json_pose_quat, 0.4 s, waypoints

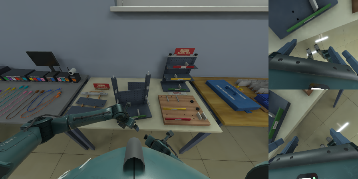R 293 -124 61, 41 -14 -90, -57 -81 -13, 110. L 402 26 61, 14 -25 -96, -56 -82 13, 110. Base. Head 0 42. Camera 113 -1 642, 74 0 -67, 0 -100 0
{"right": {"position": [0.293, -0.124, 0.061], "rotation": [0.003, 0.925, -0.307, 0.224], "gripper": 0.110}, "left": {"position": [0.402, 0.026, 0.061], "rotation": [0.102, 0.947, -0.285, 0.106], "gripper": 0.110}, "base": [0.000, 0.000, 0.000], "head": [-0.001, 0.733]}

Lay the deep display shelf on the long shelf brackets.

{"right": {"rotation": [0.002, 0.924, -0.307, 0.227]}, "left": {"position": [0.402, 0.027, 0.061], "rotation": [0.103, 0.949, -0.279, 0.104]}, "base": [0.010, 0.047, 0.097]}
